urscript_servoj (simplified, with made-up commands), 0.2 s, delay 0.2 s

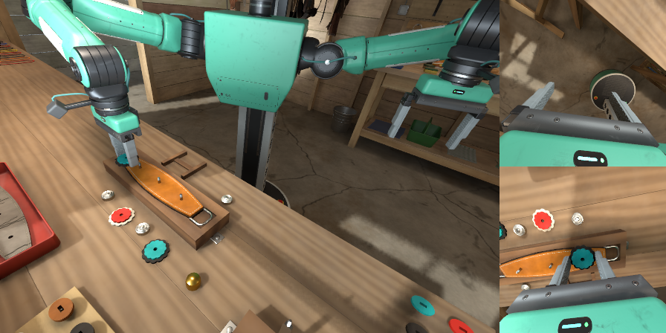R joints 108 39 -110 105 -79 78 -96, 570 -179 91, -1 0 -100, -38 -92 1, 49. L joints 6 106 8 118 110 -94 29, 414 474 216, 0 0 -100, 0 -100 0, 110. Torso joints 570. Base. Camera 938 207 430, -78 -16 -60, -27 96 8
right: servoj([1.8849, 0.6885, -1.9275, 1.8265, -1.3704, 1.3697, -1.6734])
right: rq_move(143)
left: servoj([0.0977, 1.8453, 0.1351, 2.0556, 1.9226, -1.6439, 0.5027])
left: rq_move(0)
set_torso([0.570])
set_base([0.000, 0.000, 0.0000])

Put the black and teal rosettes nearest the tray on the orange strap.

right: servoj([1.8832, 0.6902, -1.9278, 1.8374, -1.3736, 1.3657, -1.6639])
right: rq_move(152)
left: servoj([0.0986, 1.8445, 0.1345, 2.0558, 1.9223, -1.6442, 0.5027])
set_base([0.000, 0.000, 0.0004])
